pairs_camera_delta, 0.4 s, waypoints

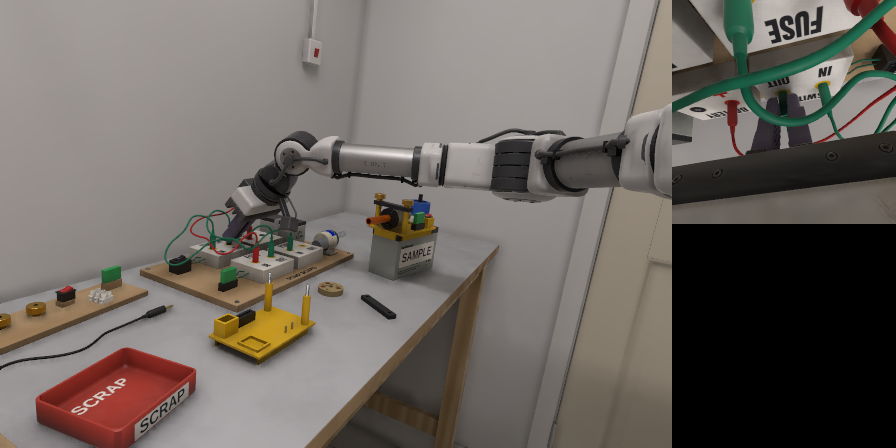R -202 20 866, -61 63 48, -50 17 -85, 10. Base. Camera 1079, 10 -97 -23

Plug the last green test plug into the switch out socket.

position x=+0 y=-1 z=+0 rotation rx=+0.1 ry=-0.1 rz=+0.2 grip=+13 | base forward=+0 left=+0 turn_left=+0.0
